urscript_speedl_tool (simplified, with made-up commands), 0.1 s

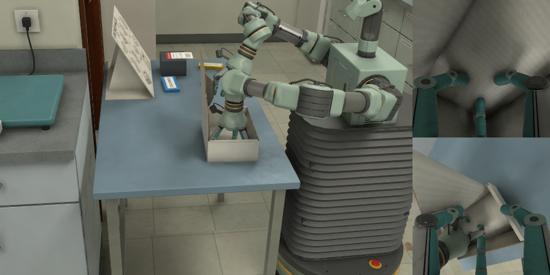R 83 728 1609, -43 88 -22, 77 48 42, 78, tips 0 -44 146, 42 24 147, -42 24 147. L 107 864 1481, -1 100 1, 25 0 97, 47, tips 0 32 133, 27 -16 133, -27 -17 132. Base. Camera 867, 1 49 87, 100 -3 0

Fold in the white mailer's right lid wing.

right: speedl(in_tool([0.008, -0.067, 0.041, 0.00, 0.00, 0.00]), a=5)
right: rq_move(112)
right: set_thumb([0.000, -0.011, -0.002])
right: set_index([0.000, 0.000, 0.000])
right: set_middle([0.000, 0.000, 0.000])
left: speedl(in_tool([0.000, 0.000, 0.000, 0.00, 0.00, 0.00]), a=5)
left: rq_move(164)
left: set_thumb([0.000, 0.000, 0.000])
left: set_index([0.000, 0.000, 0.000])
left: set_middle([0.000, 0.000, 0.000])
set_base([0.000, 0.000, 0.00])
